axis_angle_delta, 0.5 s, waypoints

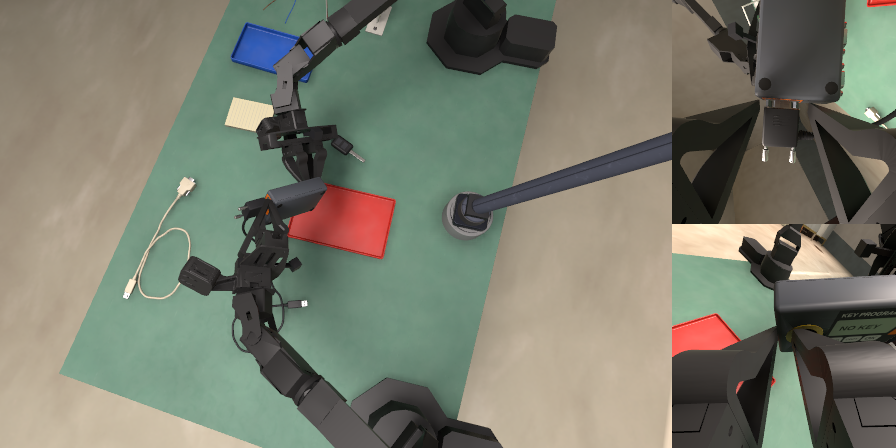R 326 64 187, -39 84 -37, 64 54 54, 11. L 381 147 258, 29 -91 -28, 35 37 -86, 44. Camera 223 293 903, 6 -23 -97, -97 -23 0

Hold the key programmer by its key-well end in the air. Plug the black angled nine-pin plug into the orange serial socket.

right position: 0.2 -0.1 -0.1; rotation: 0.05 -0.98 0.18 1.4; gripper: 0.1
left position: -1.3 3.6 1.7; gripper: 4.4
